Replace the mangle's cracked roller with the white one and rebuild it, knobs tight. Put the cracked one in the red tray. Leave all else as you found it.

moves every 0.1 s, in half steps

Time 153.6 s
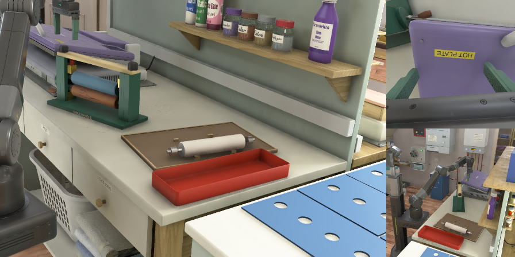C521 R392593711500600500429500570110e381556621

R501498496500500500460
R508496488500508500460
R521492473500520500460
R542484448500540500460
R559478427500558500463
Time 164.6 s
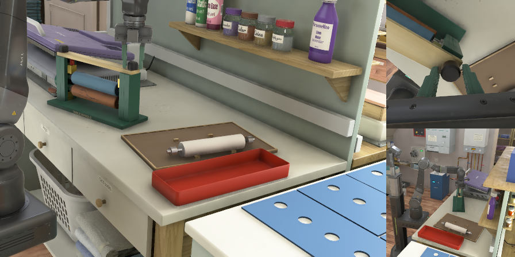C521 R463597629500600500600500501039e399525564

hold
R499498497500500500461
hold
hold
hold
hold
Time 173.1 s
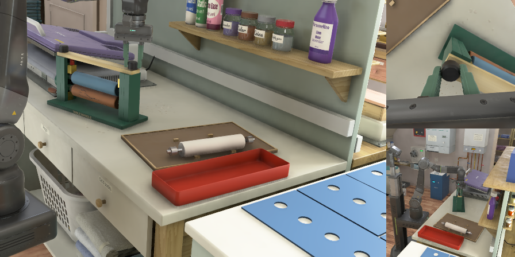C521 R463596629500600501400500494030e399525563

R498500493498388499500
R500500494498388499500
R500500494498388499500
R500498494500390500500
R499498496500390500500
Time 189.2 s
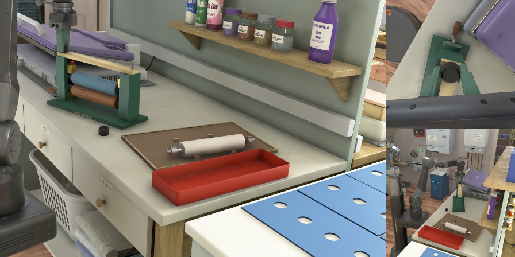C521 R399597673500600500511500599030e384529582

R503498499500388500500
R503498499500388500500
R503496499500388500500
R503496499500388500500
R502496501500388500500
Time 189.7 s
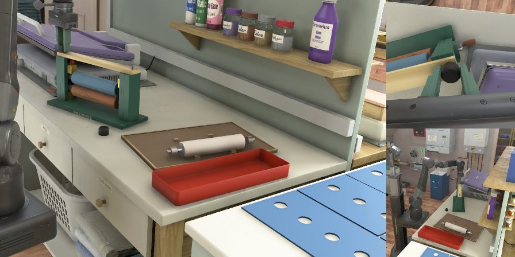C521 R399597673500600500422500562030e384529582

R502496501500388500500
R502496501500388500500
R502496501500388500500
R502496501500388500500
R500496500500388500500
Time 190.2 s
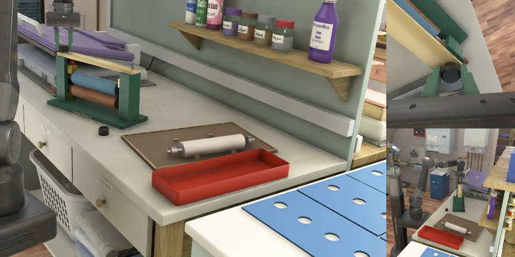C521 R399597673500600500406500466030e384529582

R500496500502388501500
R500496500502388501500
R500496500500390500500
R498496499502390501500
R498496499502388501500
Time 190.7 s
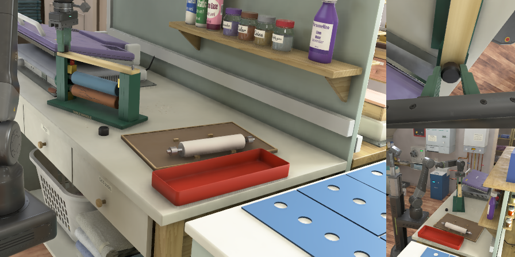C521 R400597673500600500479500402030e384529582

R498496499500388500500
R498496499500398500510
R499496497500436500508
R499496497500476500500
hold
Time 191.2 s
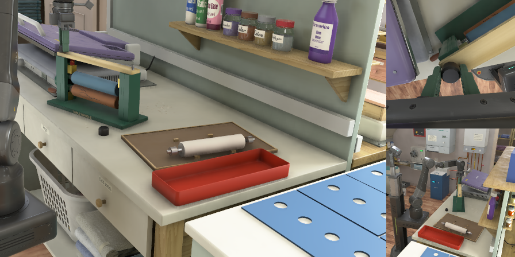C521 R400597673500600500547500412030e384529582

hold
R499500497500500500500
R501500498
hold
hold
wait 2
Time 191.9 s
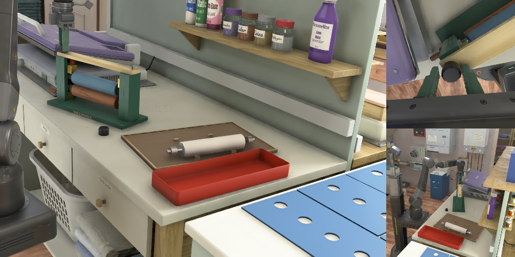C521 R399597673500600500547500412038e384530582

R501498496
R502498494
hold
hold
hold
R501498498500546500500
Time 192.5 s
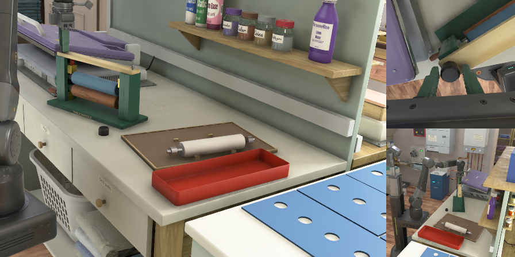C521 R399597673500600500544500410038e384529582

R501498498502592501500
R501498498502612501500
R501498496500614500500
R501498496500614500500
R501500498500614500500
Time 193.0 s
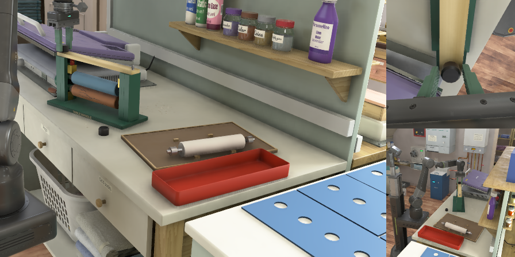C521 R400597673500600500446500416038e384529582

R501498498500614500500
R501498498500614500500
R501498496500614500500
R501500496502614501500
R501500498502612501500
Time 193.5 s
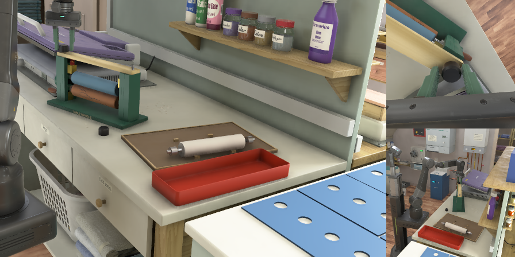C521 R400597673500600500400500504038e384529582

R501498498499612502500
R501498498499614502500
R501498496500614500500
R499498496500614500500
R499498497500614500500
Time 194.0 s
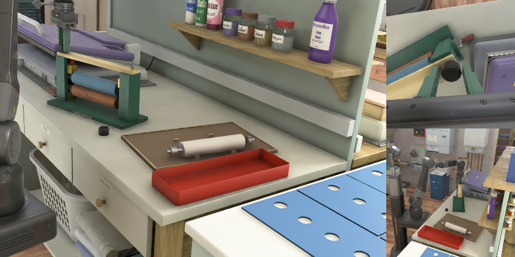C521 R400597673500600500454500589038e384529582

R501498498500614500500
R501498498500614500500
R501498496500614500500
R501500496500612500500
R501500498500612500500
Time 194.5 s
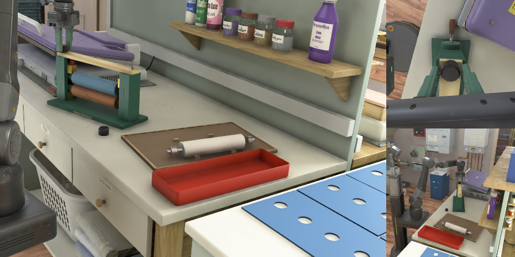C521 R400597673500600500553500585038e384529582

R501498498500606500500
R501498498500568500500
R501498496503526499500
hold
R499498497500500500461
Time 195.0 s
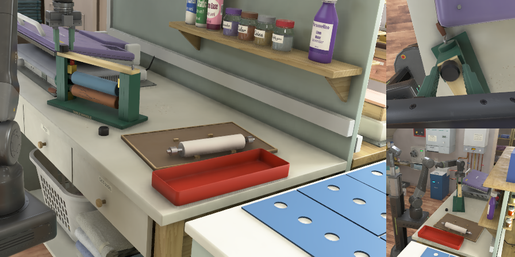C521 R400597673500600500583500556038e384529581

R501498498
hold
hold
hold
hold
R503498499500492500500
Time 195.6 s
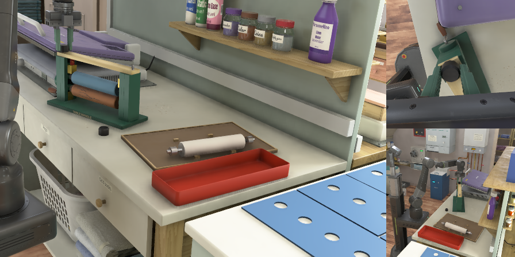C521 R399597673500600500582500557030e384529582

R503498499500454500500
R503498499502414501500
R501498498502394501500
R501498498500390500500
R501498496501388498500
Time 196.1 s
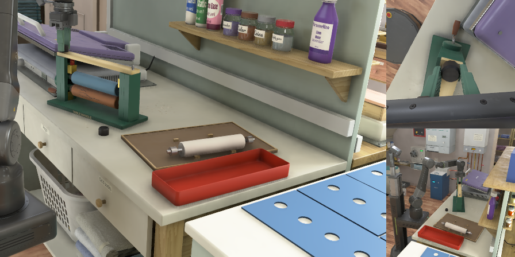C521 R399597673500600500515500599030e384529582

R501498496500388500500
R501498496500390500500
R501498496500390500500
R501498496500390500500
R501498496500390500500
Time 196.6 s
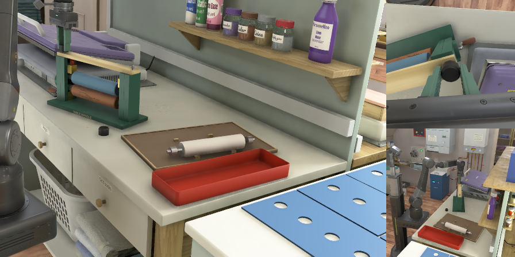C521 R399597673500600500424500565030e384529582

R501498496500390500500
R501498496500390500500
R501498496500390500500
R501498496500388500500
R504498495500388500500
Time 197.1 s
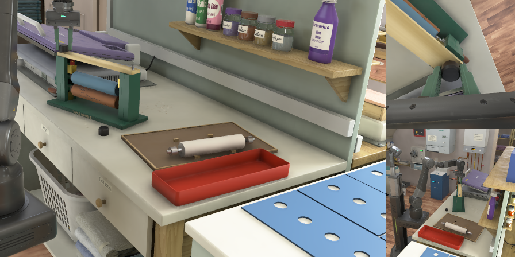C521 R399597673500600500405500469030e384529582

R504498495500390500500
R504498495500390500500
R504498495500390500500
R504498495500390500500
R503498497500390500500
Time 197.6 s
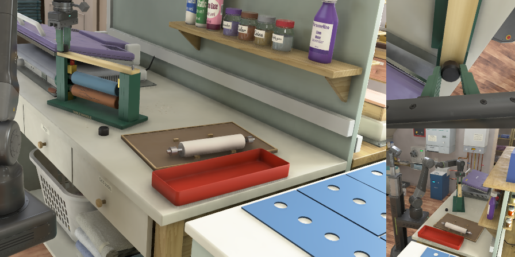C521 R399596673500600500476500403030e384529582

R503498497500390500500
R503498497500390500500
R503498497500390500500
R503498497500396500510
R503498497500434500509
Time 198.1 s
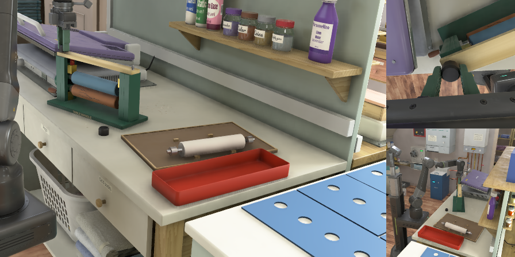C521 R399596673500600500566500425030e384529582

R503498497500476500500
hold
hold
hold
R501498498500508500500
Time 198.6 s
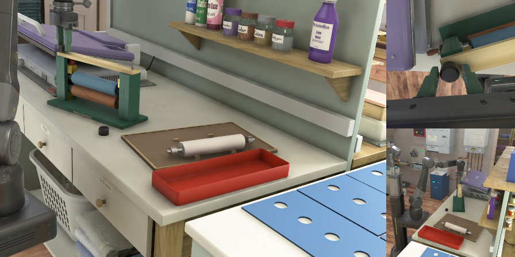C521 R400596673500600500569500427039e384529582

R501498498500546500500
R501498498500588500500
R501500498500610500500
R501500496500614500500
R501498496500614500500
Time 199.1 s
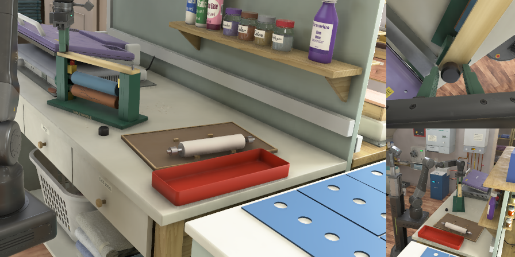C521 R400596673500600500491500400039e384529582

R501498498500614500500
R501498498500614500500
R499498497500614500500
R499498496500612500500
R501498496500612500500
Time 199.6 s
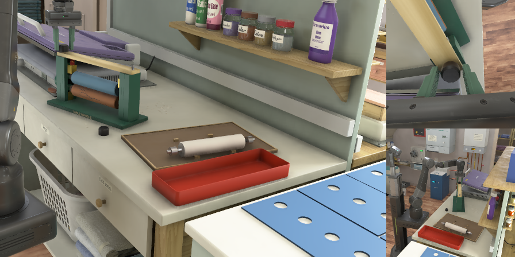C521 R399596673500600500410500457039e384529582

R501498498500614500500
R501498498500614500500
R501500498500614500500
R501500496500614500500
R501498496502614501500
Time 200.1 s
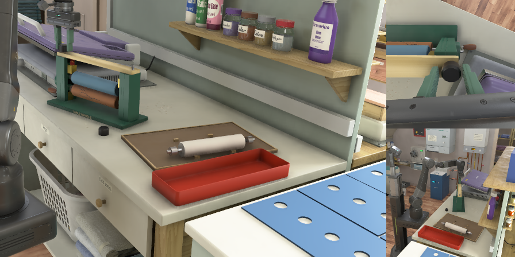C521 R400596673500600500418500557039e384529582

R501498498502614501500
R501498498500614500500
R501498498500614500500
R501498498500612500500
R501498496500612500500
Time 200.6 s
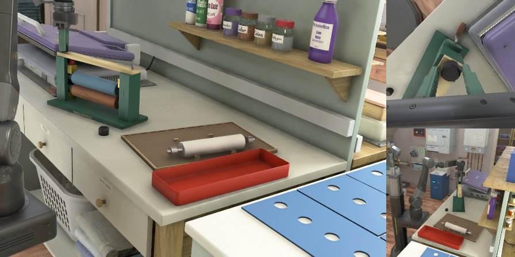C521 R400596673500600500508500600039e384529582

R501500496500614500500
R501498496502606501500
R499498497502568501500
hold
R501500498500504500500
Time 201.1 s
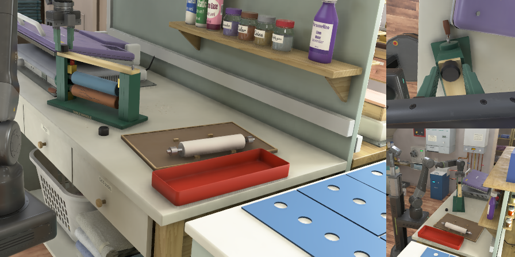C521 R399596673500600500564500576039e384529582

R501498498500500500461
hold
hold
hold
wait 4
R503498497500454500500
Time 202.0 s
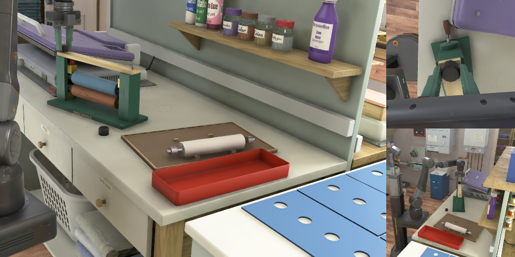C521 R399596673500600500564500577030e384529582

R503498497500410500500
R501498496500392500500
R501498496500390500500
R501498496500388500500
R501498496500390500500
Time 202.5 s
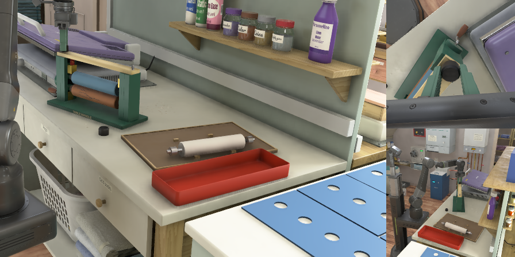C521 R399596673500600500477500597030e384529582

R501498496500390500500
R501498496500390500500
R501498496500390500500
R501498496500390500500
R501498496500388500500
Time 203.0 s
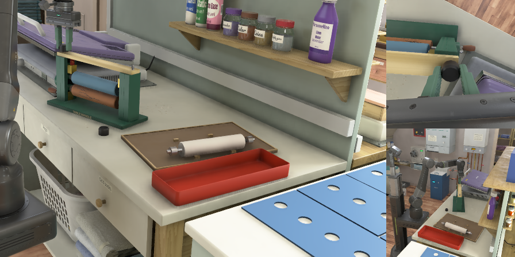C521 R399596673500600500405500533030e384529582

R501498496500388500500
R503498497500390500500
R504498495500390500500
R504498495500390500500
R504498495500390500500
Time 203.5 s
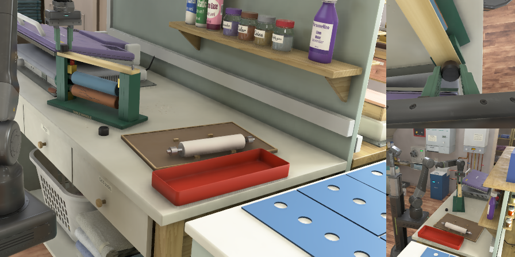C521 R399596673500600500423500437030e384529582

R503498497500390500500
R503498497500390500500
R503498497500390500500
R503498497500390500500
R503498497500390500500
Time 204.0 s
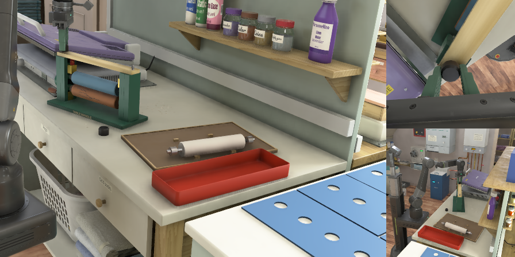C521 R399596673500600500513500401030e384529582

R503498497500390500500
R503498497500390500500
R503498497500396500510
R503498497500434500509
R503498497500476500500
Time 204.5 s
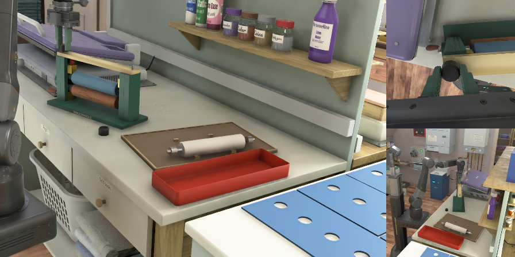C521 R399596673500600500585500447036e384529582

hold
R501498498500508500500
R501500498500546500500
R501500498500588500500
R501498498500610500500
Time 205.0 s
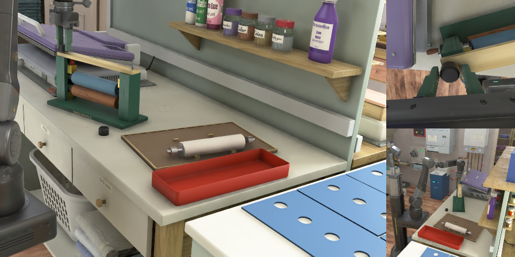C521 R400596673500600500565500424039e385529582

R501498498500614500500
R501498496500614500500
R501498496500614500500
R499498497500614500500
R499498497500612500500
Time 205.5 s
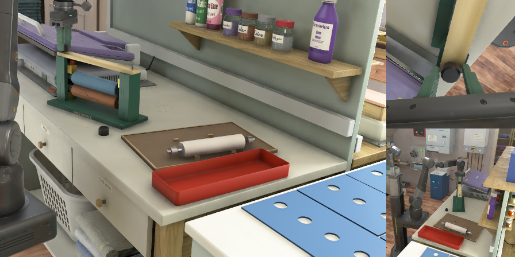C521 R400596673500600500466500406039e384529582

R501498498500612500500
R501498496500614500500
R501500496500614500500
R501500498500614500500
R501498498500614500500
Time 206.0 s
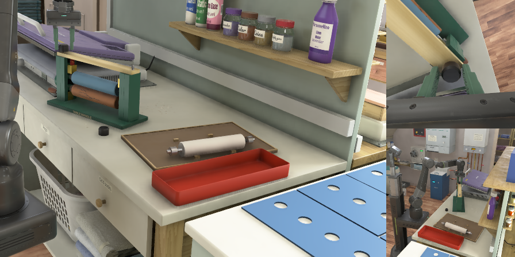C521 R400596673500600500402500482039e384529582

R501498498500614500500
R501498496500614500500
R501498496500614500500
R501498498500614500500
R501498498500612500500
